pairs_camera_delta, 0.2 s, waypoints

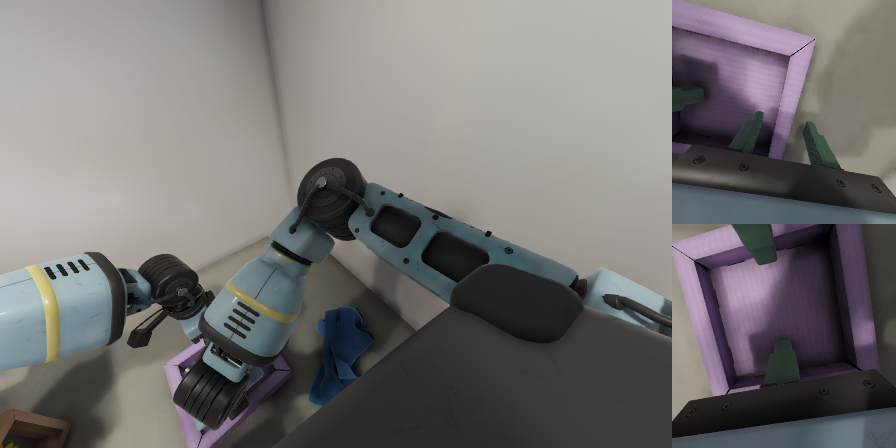R -209 345 470, -21 58 79, 73 -45 52, 0. L -295 254 527, -1 76 65, -67 -49 56, 56. Base. Camera 583, 0 -76 -65

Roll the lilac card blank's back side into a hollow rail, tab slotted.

R: position x=-1 y=+10 z=+13 rotation rx=-0.1 ry=+0.1 rz=-0.1 | L: position x=-2 y=+1 z=+3 rotation rx=-0.2 ry=+0.1 rz=-0.1 | base forward=+0 left=+0 turn_left=+0.0
